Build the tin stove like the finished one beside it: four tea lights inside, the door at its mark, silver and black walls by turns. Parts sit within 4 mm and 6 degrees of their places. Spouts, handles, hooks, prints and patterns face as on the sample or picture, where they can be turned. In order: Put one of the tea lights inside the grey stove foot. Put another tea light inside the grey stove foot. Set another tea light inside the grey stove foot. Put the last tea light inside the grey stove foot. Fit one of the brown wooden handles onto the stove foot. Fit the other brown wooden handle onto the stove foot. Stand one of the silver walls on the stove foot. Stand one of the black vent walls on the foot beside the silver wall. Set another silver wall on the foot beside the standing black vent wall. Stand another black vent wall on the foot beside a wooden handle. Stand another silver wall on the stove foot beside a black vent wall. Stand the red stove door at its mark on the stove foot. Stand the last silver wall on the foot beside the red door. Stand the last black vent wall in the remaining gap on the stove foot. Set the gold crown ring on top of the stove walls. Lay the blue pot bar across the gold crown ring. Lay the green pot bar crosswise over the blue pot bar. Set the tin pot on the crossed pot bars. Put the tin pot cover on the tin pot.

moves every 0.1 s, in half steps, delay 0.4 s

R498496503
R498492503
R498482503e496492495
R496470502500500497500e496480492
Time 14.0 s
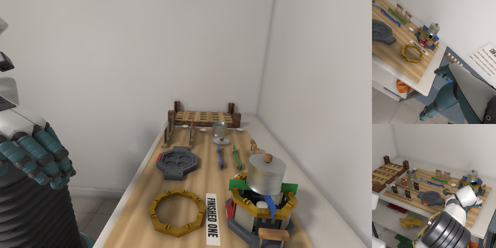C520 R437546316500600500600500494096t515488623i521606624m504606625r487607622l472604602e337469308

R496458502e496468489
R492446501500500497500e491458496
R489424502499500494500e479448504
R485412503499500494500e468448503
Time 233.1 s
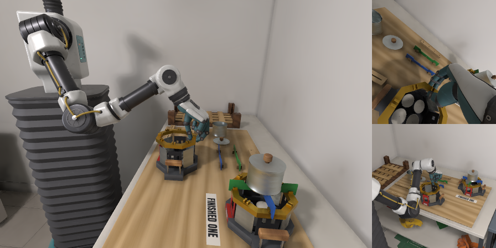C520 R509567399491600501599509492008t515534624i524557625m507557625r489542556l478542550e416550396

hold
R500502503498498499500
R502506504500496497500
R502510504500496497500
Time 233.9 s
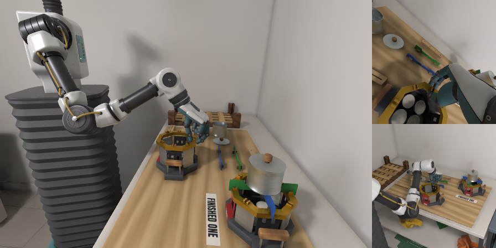C520 R509569399492600500599508493008t515534624i524557625m507557625r489542556l478542550e415551396

hold
R496496502
hold
hold
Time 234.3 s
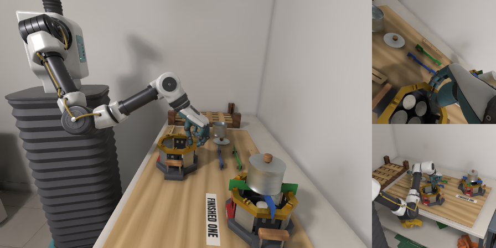C520 R509572399493600500600507494008t515534624i524557625m507557625r489542556l478542550e414552397

R499496502
Rt501516495i499493498m499491496
Rt500504499i500498499m500498499
Rt500499500i500502500m500501500
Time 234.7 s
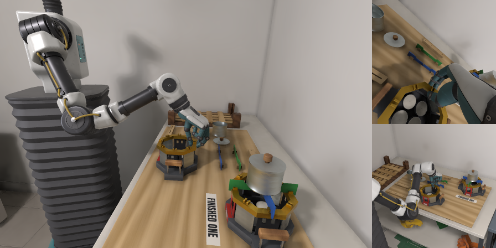C520 R509572399493600500600507494008t515534624i524557625m507557625r489542556l478542550e414552396

Rt500497500i500504500m500504500
Rt500495499i500506500m500508500r500500501l500500501
Rt500495500i500506500m500508500r500500503l500498504
Rt500498500i500504500m500505500r500499504l501497504
Rm499501500r500498507l501499503
Rr500500504l501500502
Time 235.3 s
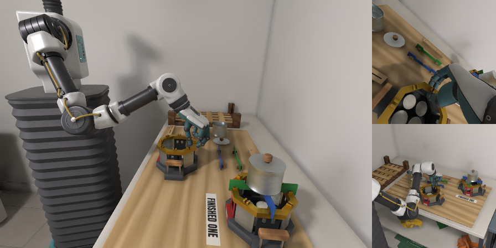C520 R509572399493600500600507494013t515531625i524560625m507559625r489542556l478542550e414552397

Rr500501503l500500502
Rr500500502
Rr500500502l500500502
R499490502
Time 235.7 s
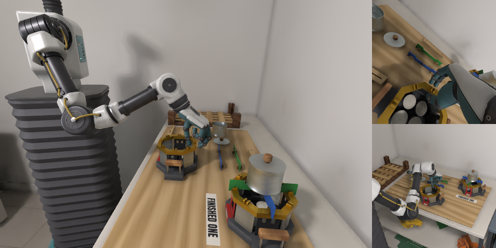C520 R509572399493600500600507494023t515527624i524565625m507566625r490541561l478539555e414552397

R499472502r500499501l501500502
R506456505500500497500r500499501
R527460508499500494500
R555476514498502489500l500500501
R584498519499502484500r500500501
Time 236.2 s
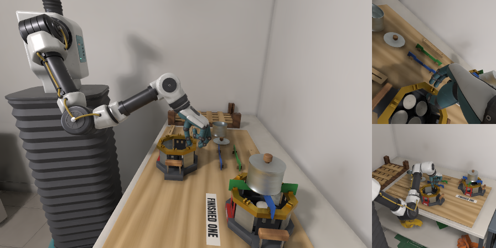C520 R509572399493600500600507494023t515528624i524565625m506566625r490541565l478540557e414552397

R597518524499504482500
R590546521499504482500
R568568516498502486500
R536586509
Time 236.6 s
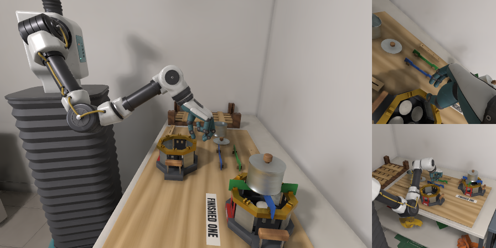C520 R516566401498600500600502493023t515528624i524565625m506566625r490540566l478539559e422549402

R512586504499500494500
R497574500
R496552499
R498526503
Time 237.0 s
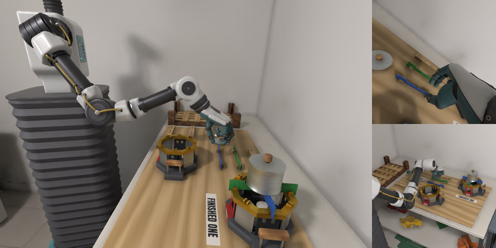C520 R532574404506600500599494491023t515528624i524565625m506566625r490540566l478539559e427547410

R498508503
hold
hold
hold
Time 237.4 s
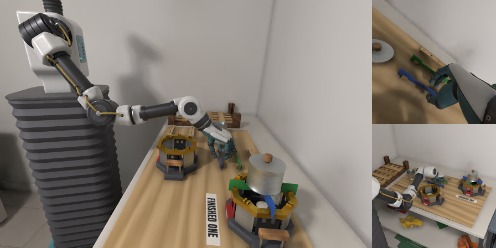C520 R534588404509600499599491492023t515528624i524565625m506566625r490540566l478539559e426549412

Rt500502500i500499500m500498500
Rt500505500i500496500m500495500
hold
R497496500t499504500i500496500m500495500
Rt499504500i500496500m500495500
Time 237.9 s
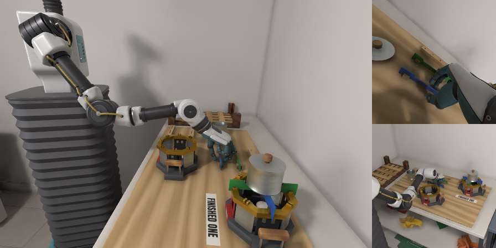C520 R534590404509600499599491492023t515528624i524565625m506565625r490540566l478539559e426549413

Rt500504500i500496500m500495500
Rt500504500i500496500m500495500
R499496502t500504500i500496500m500495500
Rt500504500i500495500m500495500
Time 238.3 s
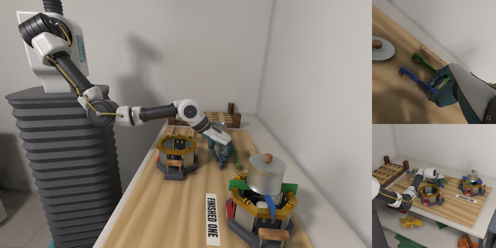C520 R534590404509600499599491491012t515533624i524561625m506560625r490540566l478539559e426549413

Rt500505500i500495500
Rt500499500i500495500m500500499
Rt501506498i499499499m500497498r500500499
Rt501512496i498497498m500494497r500500497l501500498
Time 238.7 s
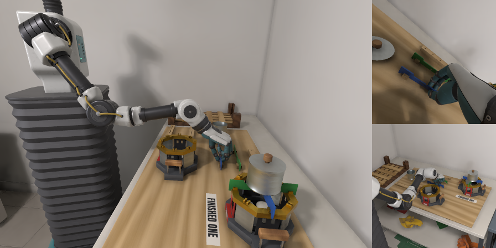C520 R534590404509600499599491491002t515537625i524556625m506554626r490540566l478539559e426549413

Rt502518493i498495497m499492496
Rt502516494r500500497l501501497
Ri499494497m499491496r500500497
Rr500500497l501500498
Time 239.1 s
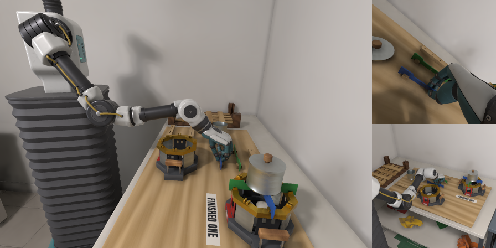C520 R534590404509600499599491492000t515538625i524553625m506553625r490541566l478539559e426549413

Rr500500497l500500498
hold
Rt501515494i498494498r500501497l500500498
hold
Rr500501497l500501498
hold
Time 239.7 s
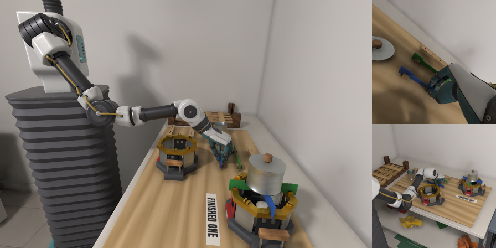C520 R534590404509600499599491492000t515540624i524553624m506552626r490540560l479540555e426549413

hold
Rr500501499l500501499
R497490500
R497484500
R497476500
R498470503
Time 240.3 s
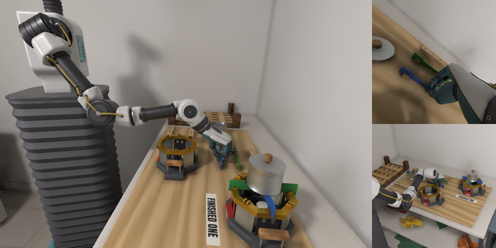C520 R534590404509600499599491492000t515539624i523553625m506552626r490542557l478541552e426549413

R498454503
R499440502
R490422500
R478410496
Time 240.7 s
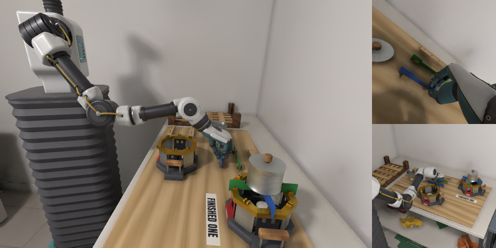C520 R534587404509600499599491492000t515539624i523553625m506552625r490542556l478542551e426549412

R453414492
R428434485
R406458481
R397474480
